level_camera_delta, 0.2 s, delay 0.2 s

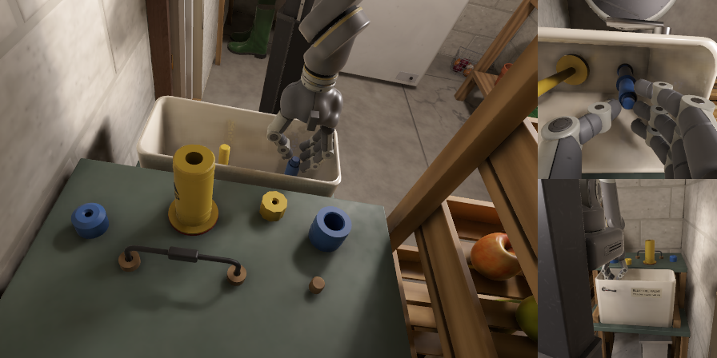R 151 509 504, 4 100 0, 100 -4 -6, 15, tips 0 -20 176, 30 17 178, 0 18 178, -30 17 178. Camera 1392, 13 76 63, 98 -17 0

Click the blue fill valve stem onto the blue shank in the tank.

R500513501500500500493t500504500i500492500m500499500r500492500
